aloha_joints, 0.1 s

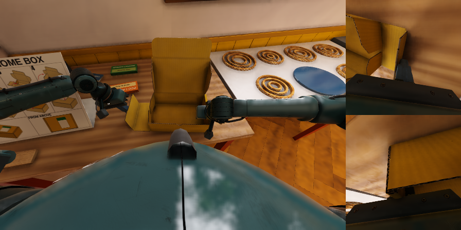R joints 73 41 -101 121 -144 77 -91, 440 -126 22, 51 0 -86, -2 100 -1, 9. L joints 61 65 -76 114 80 -62 48, 426 217 48, 17 -34 -93, 2 94 -34, 0. Torso joints 371. Base. Head 3 55. Camera 100 4 489, 58 3 -81, 5 -100 0
[1.065, 1.127, -1.327, 1.997, 1.399, -1.090, 0.838, 0.00, 1.267, 0.710, -1.755, 2.107, -2.512, 1.336, -1.584, 0.08, 0.371, 0.000, 0.000, 0.000, 0.051, 0.953]

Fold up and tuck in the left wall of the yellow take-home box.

[1.091, 1.012, -1.416, 1.988, 1.181, -1.229, 1.013, 0.00, 1.250, 0.709, -1.771, 2.103, -2.573, 1.325, -1.564, 0.00, 0.371, 0.000, 0.000, 0.000, 0.051, 0.952]
